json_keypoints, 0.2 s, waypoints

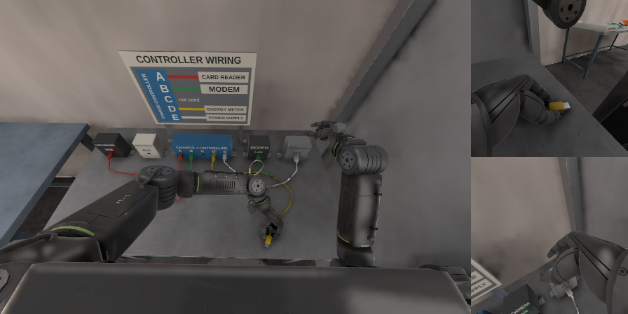R 520 -238 265, 59 61 -53, 72 -69 0, 18, tips 13 18 105, 12 61 105, 5 36 62, -9 34 55, -18 32 50. L 236 -118 14, -63 17 -76, 20 98 5, 8, tips 13 -24 105, 13 -52 106, 5 -37 62, -8 -34 56, -18 -33 50. Base. Camera 125 0 664, 57 1 -82, 2 -100 0
{"right": {"points": [449.7, -311.4, 328.1, 506.6, -224.8, 264.8, 533.9, -251.0, 264.6], "thumb": [12.7, 18.2, 104.6], "index": [12.4, 61.1, 105.3], "middle": [5.1, 36.1, 62.1], "ring": [-8.6, 33.6, 55.3], "little": [-17.9, 32.5, 50.0]}, "left": {"points": [311.4, -138.6, 104.9, 238.3, -104.5, 15.0, 232.7, -131.5, 13.5], "thumb": [12.9, -24.2, 104.7], "index": [12.9, -52.1, 106.1], "middle": [5.4, -36.9, 62.1], "ring": [-8.5, -33.9, 55.5], "little": [-18.2, -32.8, 49.9]}, "base": [0.0, 0.0, 0.000]}

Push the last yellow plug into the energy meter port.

{"right": {"points": [449.0, -310.4, 328.0, 506.8, -224.2, 264.8, 533.7, -250.5, 264.8], "thumb": [12.9, 18.3, 104.6], "index": [13.2, 60.7, 105.2], "middle": [4.7, 36.4, 62.0], "ring": [-8.7, 33.5, 55.1], "little": [-17.4, 32.5, 49.3]}, "left": {"points": [311.5, -138.6, 104.8, 237.6, -108.2, 14.8, 233.5, -127.7, 13.8], "thumb": [12.9, -27.9, 104.5], "index": [13.9, -47.1, 104.1], "middle": [5.4, -36.1, 61.5], "ring": [-8.6, -33.8, 55.2], "little": [-17.8, -32.4, 50.3]}, "base": [0.2, -0.7, -0.001]}
